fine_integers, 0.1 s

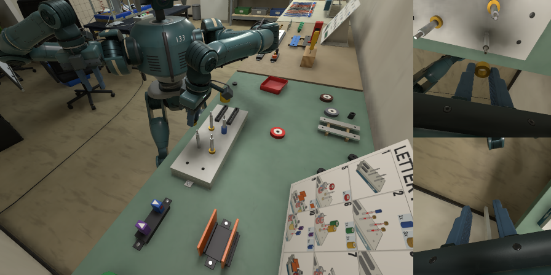R 288 -265 242, 0 1 -100, 1 100 1, 33. L 473 33 166, -14 -17 -98, 77 -64 0, 23. Base. Camera 942 -17 542, -70 14 -70, 23 97 -5
28839,-26456,24185,-100,-31374,-176,3324,47274,3334,16583,27456,12854,-3049,2271,0,0,0

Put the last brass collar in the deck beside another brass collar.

28839,-26457,24185,-102,-31373,-176,3324,47914,3930,15737,27555,12906,-2866,44,-1,-16,4
